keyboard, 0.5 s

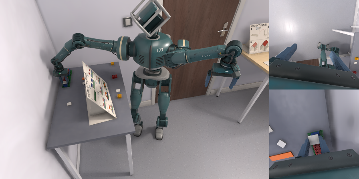R -629 889 1105, 1 100 0, -98 1 -17, 31. L 421 570 650, 0 100 0, -98 0 20, 110. Base. Camera 947, -2 67 74, 100 3 0

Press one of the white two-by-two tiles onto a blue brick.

R> a3 f9 q1 x31
